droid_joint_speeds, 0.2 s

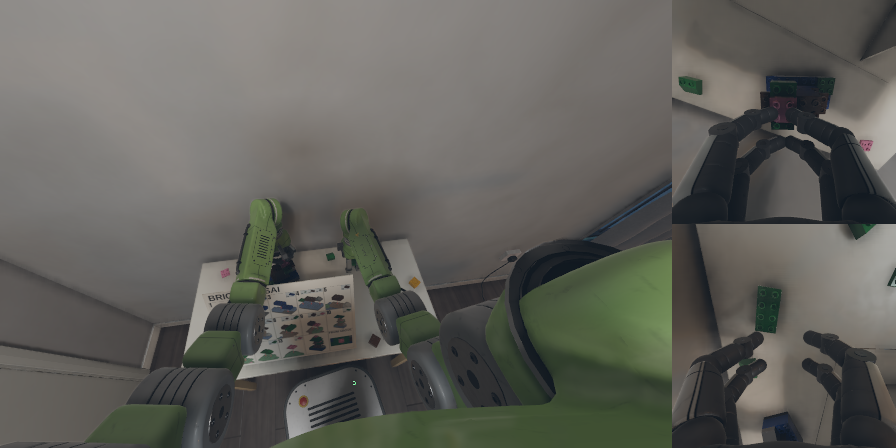R joints 1 1 30 57 146 108 -29, 508 -201 71, 0 1 -100, -100 10 1, 44, tips 18 -30 147, 18 30 146, -18 30 147, -18 -30 147. L joints -17 25 12 58 140 118 81, 565 48 133, -1 1 -100, -23 97 1, 7, tips 18 9 146, 18 -14 146, -18 -5 144, -18 8 145. Torso joints 833. Base. Camera 104 -22 911, 57 -17 -81, -29 -96 0

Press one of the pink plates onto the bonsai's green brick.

[0.00, 0.02, -0.01, -0.01, 0.00, 0.00, 0.00, 0.65, 0.000, 0.000, 0.000, 0.000, 0.000, 0.000, 0.000, 0.000, 0.000, 0.000, 0.000, 0.000, 0.01, 0.00, -0.04, -0.01, 0.05, -0.08, 0.04, 1.00, 0.000, -0.005, -0.002, 0.000, 0.011, -0.010, 0.000, 0.005, -0.006, 0.000, -0.015, -0.008, -0.001, 0.000, 0.000, 0.00]
